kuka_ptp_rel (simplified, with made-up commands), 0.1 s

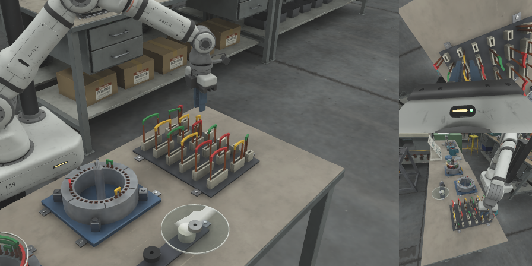R joints -63 36 85 0 59 -17, 338 537 976, 0 0 -100, 99 -17 0, 19. Torso joints 485. Camera 1246 -345 1675, -60 59 -54, 68 73 3

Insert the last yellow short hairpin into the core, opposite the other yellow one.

PTP_REL {A1 0.00, A2 -0.01, A3 0.04, A4 0.02, A5 -0.07, A6 0.24}
